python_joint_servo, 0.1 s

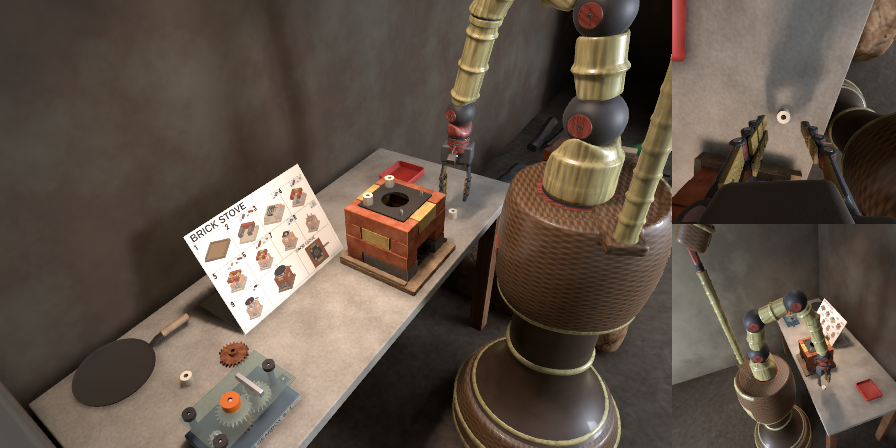R joints 41 8 51 108 2 13 57, 316 -247 95, 0 1 -100, -98 18 0, 54. Torso joints 256. Base. Camera 356 1072 949, 21 -78 -59, -98 -20 -9
arm.servo_j([0.721, 0.145, 0.887, 1.889, 0.034, 0.224, 0.995])
arm.gripper.move(0.054)
torso.move(0.256)
base.move(0.000, 0.000, 0.000)

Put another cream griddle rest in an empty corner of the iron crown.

arm.servo_j([0.722, 0.177, 0.908, 1.869, 0.017, 0.184, 1.010])
